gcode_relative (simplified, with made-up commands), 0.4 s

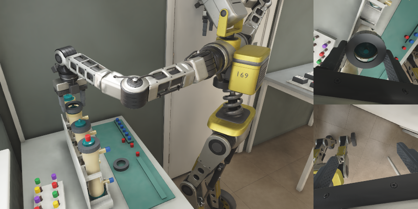R 275 -318 1226, 3 -7 -100, 13 -99 7, 110. L 444 528 1051, 10 -3 -99, -27 -96 0, 68. Base. Camera -291 1003 1503, 50 -72 -48, -82 -58 1

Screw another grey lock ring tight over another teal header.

T2 G91 G1 X4.2 Y-1.2 Z-9.1 A0.0 B0.5 C0.0 S54.9
